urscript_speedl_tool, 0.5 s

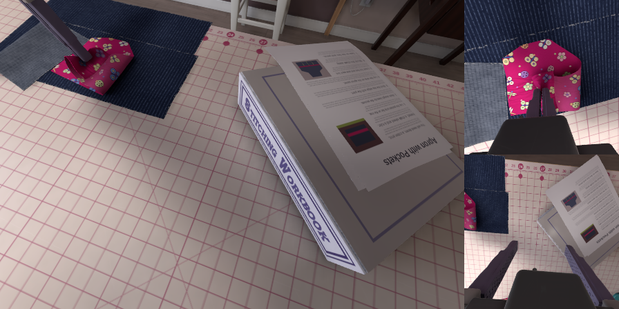R 22 32 194, 0 100 0, 95 0 -32, 80. L -288 244 303, 10 99 -5, 89 -11 -45, 2. Camera 1160, 0 93 36, 100 0 0

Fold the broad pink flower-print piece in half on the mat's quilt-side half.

speedl(in_tool([0.000, 0.000, 0.000, 0.00, 0.00, 0.00]), a=5) # right
rq_move(0) # right
speedl(in_tool([0.000, 0.000, -0.002, 0.00, 0.00, 0.00]), a=5) # left
rq_move(197) # left
